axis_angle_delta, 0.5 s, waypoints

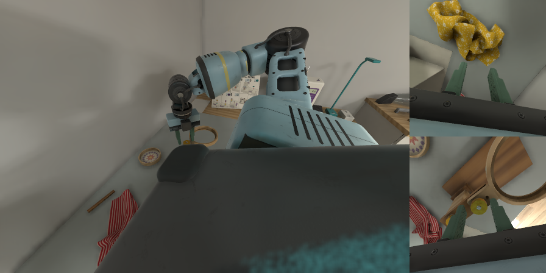R 326 -445 231, 1 -1 -100, -75 -66 0, 42. L 391 267 217, 1 0 -100, 99 16 0, 38. Base. Head -70 40. Camera 114 -80 598, 26 -72 -65, -94 -34 0

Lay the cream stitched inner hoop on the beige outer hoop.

right position: 6.2 -2.9 -0.1; rotation: 0.00 0.01 1.00 12.2; gripper: 2.6
left position: 0.0 0.0 0.0
base: 0.0 0.0 0.0
head: 0.2 0.1
